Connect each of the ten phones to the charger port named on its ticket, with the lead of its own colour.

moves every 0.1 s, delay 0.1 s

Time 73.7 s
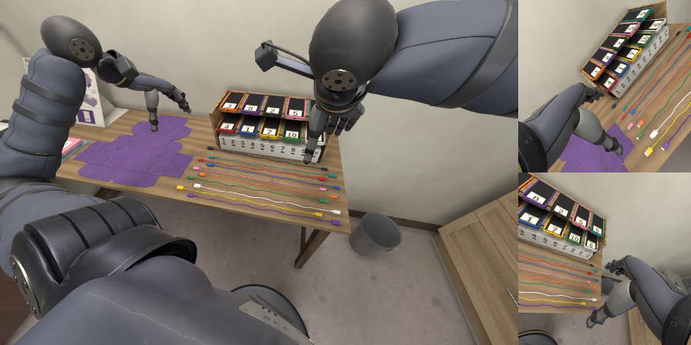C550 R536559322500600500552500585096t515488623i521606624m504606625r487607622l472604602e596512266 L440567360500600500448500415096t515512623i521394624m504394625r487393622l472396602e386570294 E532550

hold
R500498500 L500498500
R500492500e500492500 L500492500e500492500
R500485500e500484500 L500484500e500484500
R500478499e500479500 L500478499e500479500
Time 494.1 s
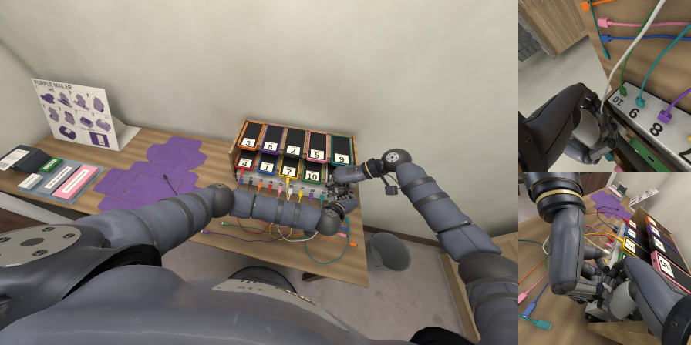C555 R578646331493599492403495524000t517536605i519556608m506545562r490543556l478542551e620596257 L578643331511527596412458522000t519462603i520452604m507455563r490457556l478458551e476607302 E514555

hold
L499502519
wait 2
L499502520
R501501502 L499502522
L499503523
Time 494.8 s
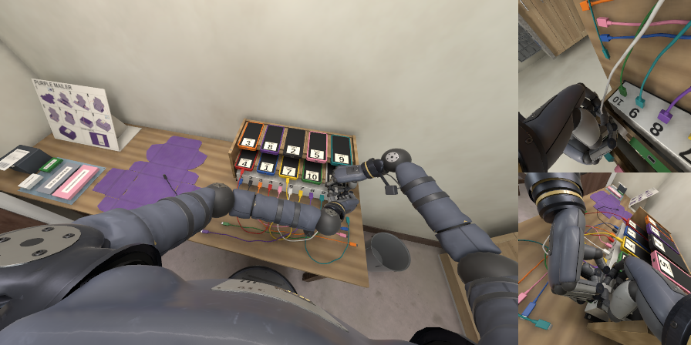C555 R578646331493599492403495524000t517536605i519556608m506545562r490543556l478542551e619596257 L578643331511527596412458522000t519462603i520452604m507455563r490457556l478458551e476607303 E514555

R501501502 L499503523
hold
L499502523
R501501501
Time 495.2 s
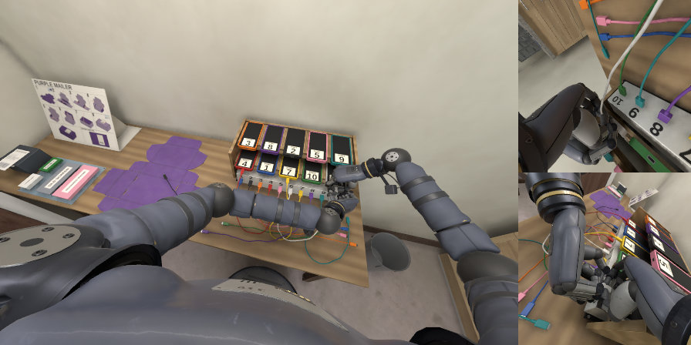C555 R578646332493599492403495524000t517536605i519556608m506545562r490543556l478542551e619596257 L578644331511527596412458522000t519462603i520452604m507455563r490457556l478458551e476607303 E514555

hold
hold
L497502516t501485494i503513493r500500501l500500501
R500500500 L496501509t499498501i500497501m500502503r500501502l500500503
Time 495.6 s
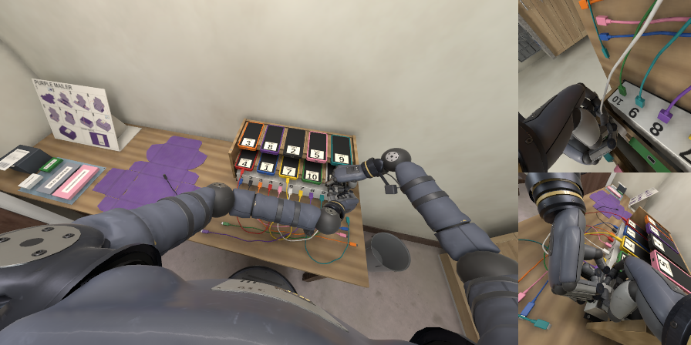C555 R578646332493599492403495524000t517536605i519556608m506545562r490543556l478542551e619596257 L579644332511527596412458522000t519462603i520452604m507455563r490457556l478458551e476607303 E514555

L496501502t498516504i497478504m499500506r500502505l501502506e498499502
L496500496t496521504i496471503m499501507r500502508l501502506
L497499494t496523504i496471503m500500506l501502505
L499499495t498511500i497484500m500500506r500501505
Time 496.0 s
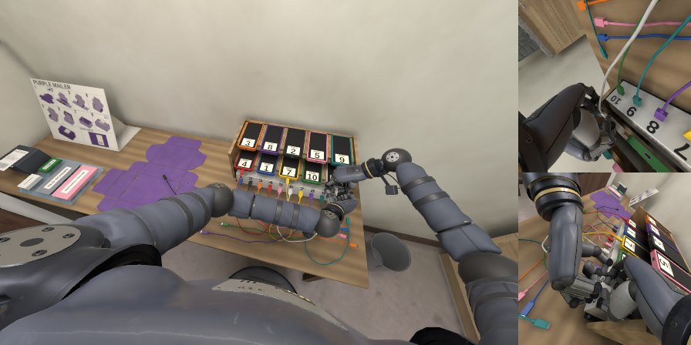C555 R578646330493599492403495523000t518536605i519556608m506545562r490543556l478542551e619596255 L577643329510526596412457520020t516478607i517428607m506457570r490459563l479460557e475607301 E514555

Lt500503499i499497500r500500502
Lt501500499i500503500m500500502r500500501l500500501
L500500499
hold
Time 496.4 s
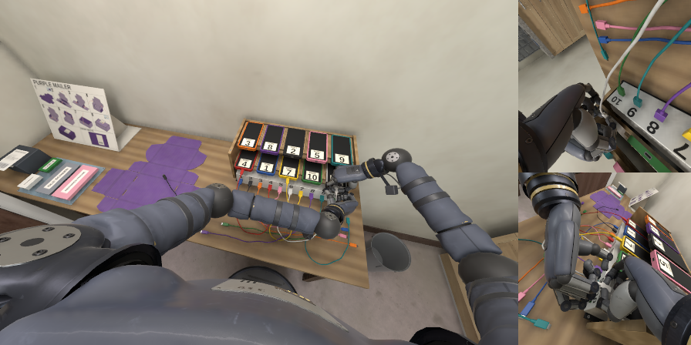C555 R577646331493599492403495523000t518536605i519556608m506545562r490543556l478542551e619596255 L576643328510526596412457520030t516484607i516421607m506456574r490460566l479461559e474607301 E514555

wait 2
L500499499
L501499498
hold
L500500500
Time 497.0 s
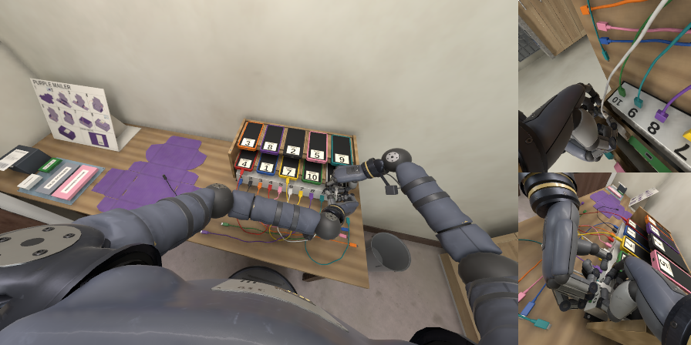C555 R577646331493599492403495523000t518536605i519556608m506545562r490543556l478542551e619596255 L577643328510526596412457521029t516484607i516422607m506457574r490460566l479461560e475607301 E514555

Rt504519490
hold
Rt502510495i502489493
Rt500500499i500499500
Rt500499500i499501500
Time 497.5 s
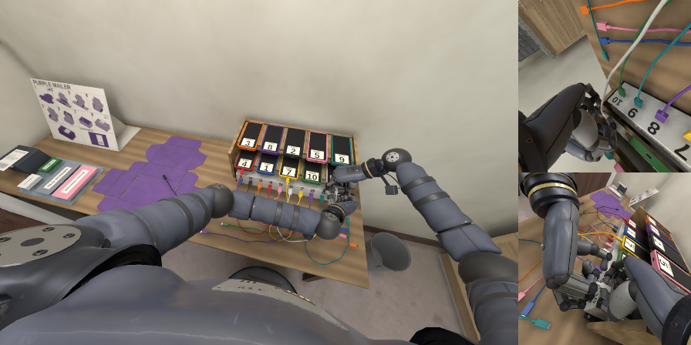C555 R578646331493599492403495523000t518535606i520556608m506545562r490543556l478542551e619596255 L577643328510526596412457521029t516484607i516422607m506457574r490460566l479461560e475607301 E514555

Rt500498500i498502500
Rt500496501i499503499
Rt500493500i499509499m500499503r500499502l500499501
Rt499493501i498509499m500499506r500499504l501498505
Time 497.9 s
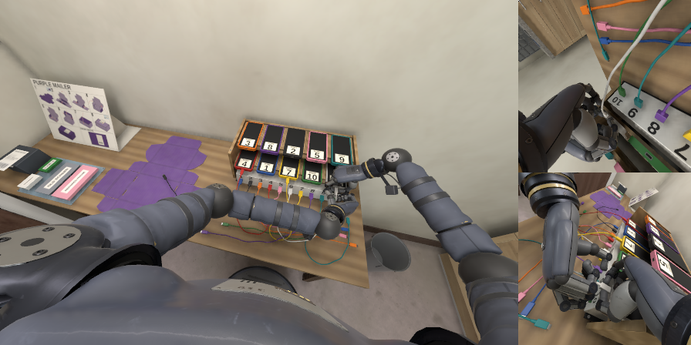C555 R578646331493599492403495523005t518532606i519559608m506545562r490543556l478542551e619596256 L577643328510526596412457521029t516484607i516422607m506457574r490460566l479461560e475607301 E514555

Rt500497500i499505500l500499503
Rm500500506r500499506l501498503
Rm500500505l501498503
Rm500499505r500499505 L499500498
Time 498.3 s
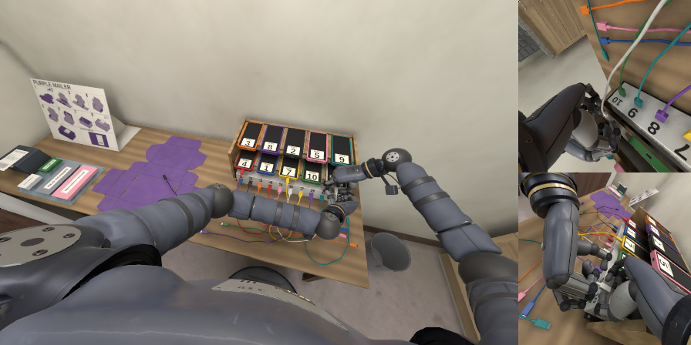C555 R578646331493599492403495523014t517527607i517567608m506544569r490541561l478540555e619596256 L577643328510526596412457521029t516484607i516422607m506457574r490460566l479461560e475607301 E514555

Rr500500502 L499499495
Rr500500502l500500501 L497498491
Rr500500501 L496497487
R500498499l500501501 L494497486
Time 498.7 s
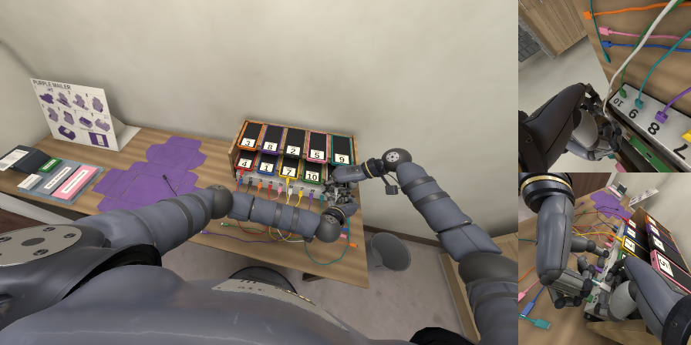C555 R577646331493599492403495523013t518527606i517567608m506543574r490540566l478538558e619596255 L576643325510526596412457521029t516484607i516422607m506457574r490460566l479461560e474608301 E514555

R500495499 L495496487
R500492499l501501501 L496497492
R500490499 L499499496
R503487497
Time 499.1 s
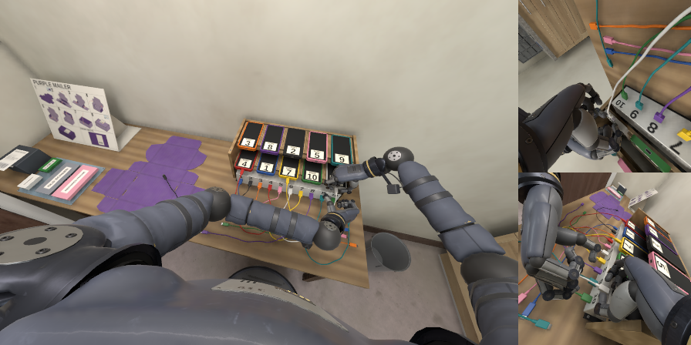C555 R578644330493599492403495523013t518527606i517567608m506543574r490540566l478539559e620596255 L574642321510526596412458521029t516484607i516422607m506457574r490460566l479461560e473609300 E514555

R508482495
R511481494
R509483494
R506489495
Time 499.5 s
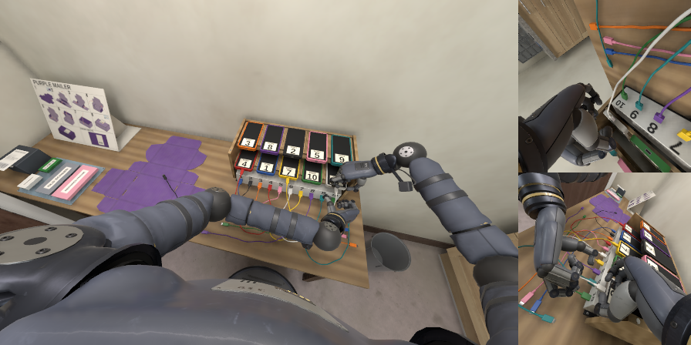C555 R580638329493599492403495523013t518527606i517567608m506543574r490540566l479539559e623593253 L574642321510526596412457521029t516484607i516422607m506457574r490460566l479461560e473609299 E514555

hold
hold
R500500501
hold
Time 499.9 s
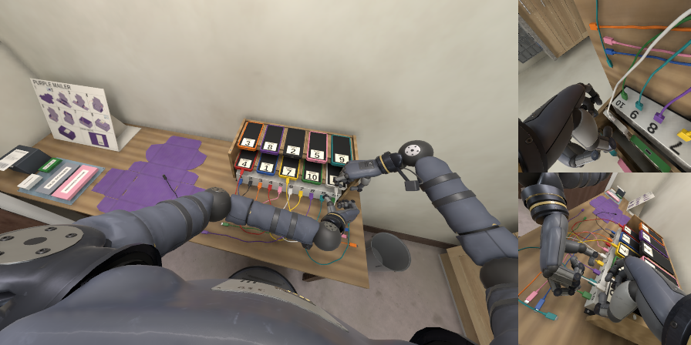C555 R582635327493599492403495523013t518527606i517567608m506543574r490540566l479539559e624592252 L574642321510526596412457521029t516484607i516422607m506457574r490460566l479461560e473609299 E514555

R500500499502500499500t500502500i500499500 L496498497t501492499i501508500
R499500497505501497500t500506498i501494498m500500499r500500499l500500499e506496492 L490494492t502488500i502512501e490508494
R498499496508501495500t500503500i500497500m500500501r500499500l500500501 L482490487499498500500i501511500e484513490
R496498494511500493500t500504498i500496498m500500499r500500499l500499500 L473487484497495499500t500498499i500503498m500500499r500500499l500500499
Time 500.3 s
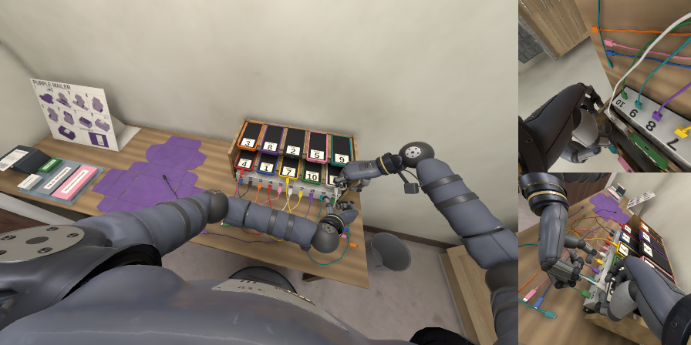C555 R582635327495600495403496524010t518529606i518565607m506543574r490540566l479539559e625591251 L572641319510527596412457521019t516477606i517429608m506457574r490460566l479461560e471610298 E514555

R496498493513500491500t501511495i502490495m500500497r500500497l500500498 L470487485495492498500t499505500i500502500m500500499r500500501l501500500
R497498493514500490500t500499500i500499500m500501500r500501500l501500500 L470491490493487498500t500501500m500500501r500500501
R497498493515499490500t501505499i501494499m500500499r500500499l500501499 L473495495492484498500t501498500m500500501
R496499492516498490500t500495503i499505503m500500502r500500502l500500502 L475496497491483498500t501496500
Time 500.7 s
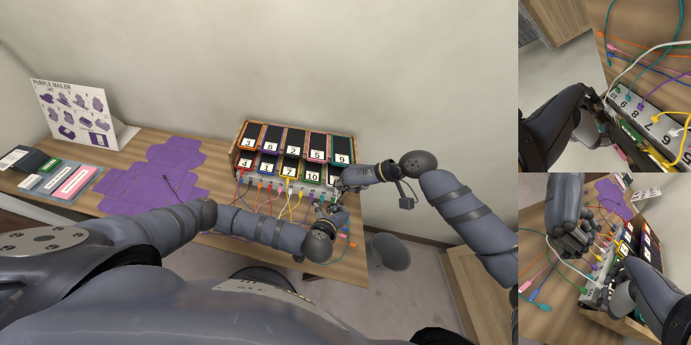C555 R581634325509598516403505524001t518535604i519558605m507544573r490540565l479539558e629590243 L559636313497535594408461511014t517475607i517435608m506457574r490460566l479461560e465615295 E514555

R496499492516498490500t499497502i499504502l500500501 L475497498491484497500t500496499i501505498m500500499r500500499l500500499
R496499492515498490500 L475497499491484496500t501489496i502512495m500500497r500500497l500500498
R496498492515498490500 L475497499491484496500t500499499i500502499m500499500r500500499l499500500
R496498492516497490500 L475498499491484496500t500502501i499495502m500500501r500500501l500500501
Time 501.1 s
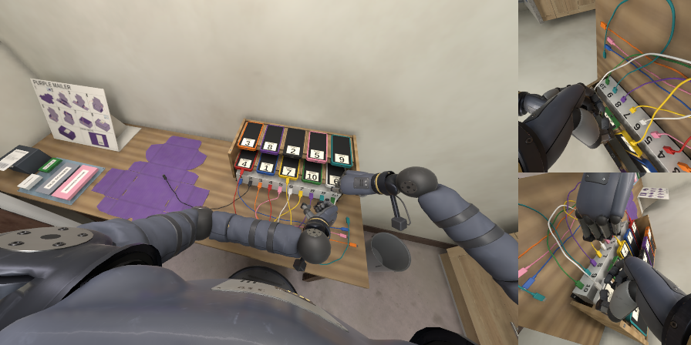C555 R580633323521591536404513523005t518533606i518561607m507543574r490540566l479539559e632588235 L549635312480546586406466497005t518469605i518440606m506457573r490460565l479461559e462619290 E514555

R496499492516496489500 L475499500491484495500
R496499492515496489500 L475499501492484494500
R496499493515496490500 L475499501492484494500
R496499493515496490500 L475499501492484494500e490504492
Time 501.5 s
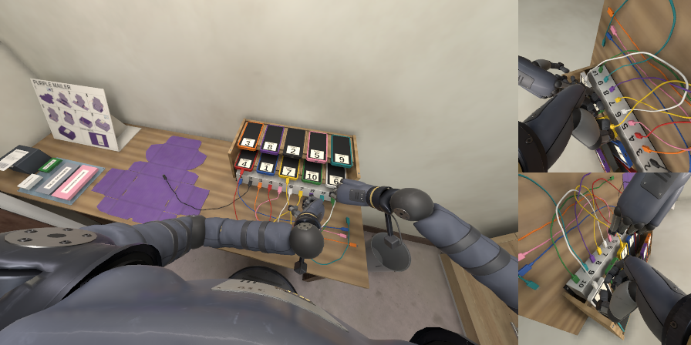C555 R579632320532574559405523522005t517532606i518562607m507543574r490540566l479539559e633587227 L536635311464561571407473476010t518471606i518436608m506457574r490460566l479461560e458622285 E514555

R496499493515495490500 L475499501492484494500
R497498493515495490500 L475500501492484493500
R497499492515494490500 L474500501493485492500
R497499492515494490500 L474500501493485492500
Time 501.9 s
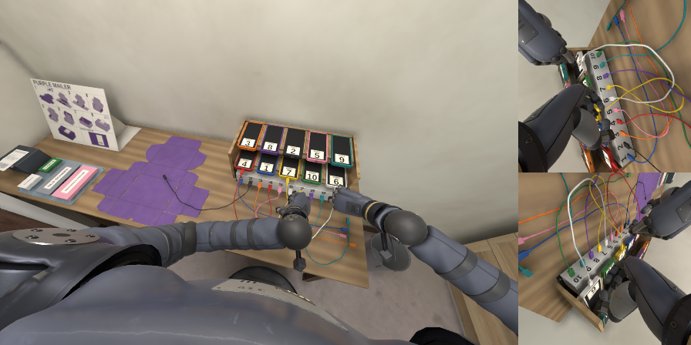C555 R577631318536557574407530522005t517532606i518562607m507543574r490540566l479539559e633588219 L527635311457571556411477460010t518471606i518435608m506457574r490460566l479461560e453624280 E514555

R496499493514494490500 L474500501493485492500
R497499494512495491500 L474500501494485492500
R497499495510495493500 L473500501494485491500
R498499496508496495500 L473500501494485491500
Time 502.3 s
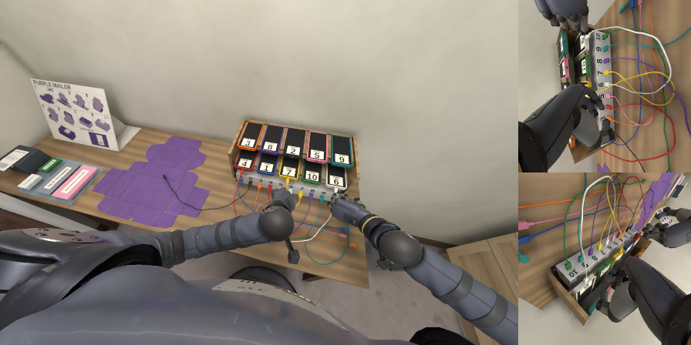C555 R576630315535534587411539521005t517532606i518562607m507543574r490540566l479539559e631589212 L514636311457582537420484441010t518471606i518435608m506457574r490460566l479461560e446626274 E514555

R499500498505497496500 L473500501495485490500
L473500501496485490500
R500500500 L473500501496485490500
L473501501496485490500
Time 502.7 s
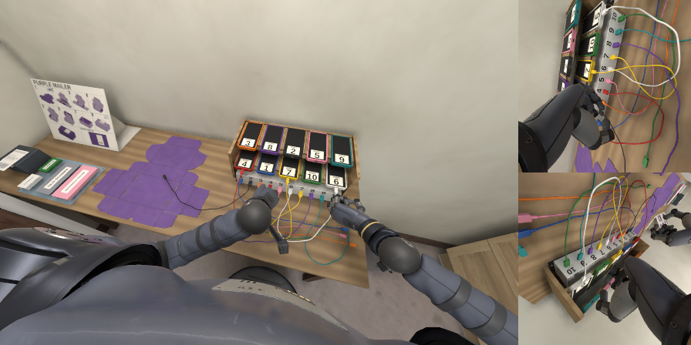C555 R576629315533527590412542520005t517532606i518562607m507543574r490540566l479539559e631590208 L503636310464591521433490426010t518471606i518435608m506457574r490460566l479461560e437627267 E514555

L472503500497485489500e472496481
L471506499498485489500
L471510497498486488500
L471514495498486488500
